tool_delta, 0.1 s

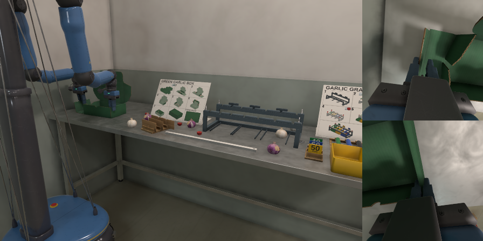R -454 374 1580, 0 100 -1, 90 -1 -43, 9. L -726 368 1766, 8 98 15, 91 -1 -43, 20. Base. Camera 435, 0 27 96, 100 -1 0

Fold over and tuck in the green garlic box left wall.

R499497507501500499491 L500499502501500500499 B500500500
